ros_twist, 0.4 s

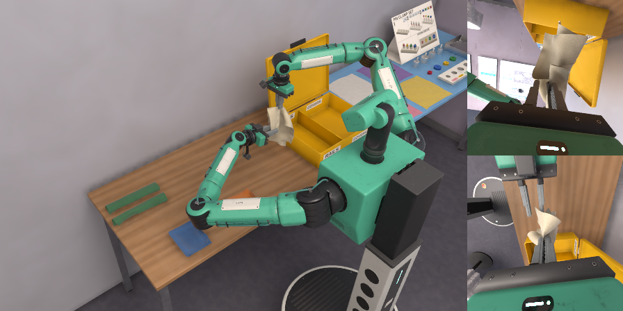R 579 -56 373, 1 -1 -100, 100 9 1, 2. L 558 -5 280, -1 -99 -17, 100 -1 0, 24. Base. Camera -554 1061 1519, 59 -45 -67, -62 -79 -1

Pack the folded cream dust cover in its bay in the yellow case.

right_twist: {linear: {x: 0.000, y: 0.001, z: 0.000}, angular: {x: 0.00, y: 0.00, z: 0.00}}
right_gripper: {position: 0.000}
left_twist: {linear: {x: -0.001, y: 0.001, z: -0.001}, angular: {x: 0.00, y: 0.00, z: 0.00}}
left_gripper: {position: 0.011}
cmd_vel: {linear: {x: 0.000, y: 0.000}, angular: {z: 0.000}}
